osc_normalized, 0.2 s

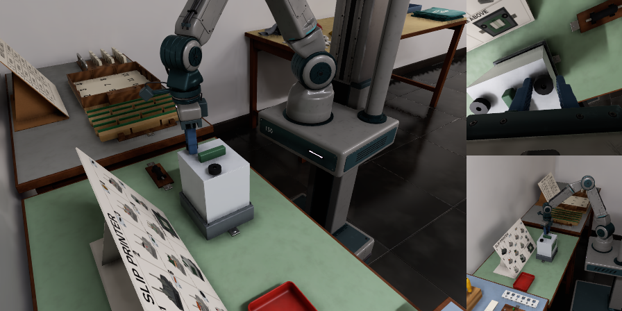R 514 7 193, 0 0 -100, -40 -92 0, 37. Base. Camera 853 615 610, -51 -66 -55, -78 62 -2

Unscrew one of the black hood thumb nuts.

[-0.005, -0.002, -0.001, -0.001, 0.000, -0.055, 0.20, 0.000, 0.000, 0.000]
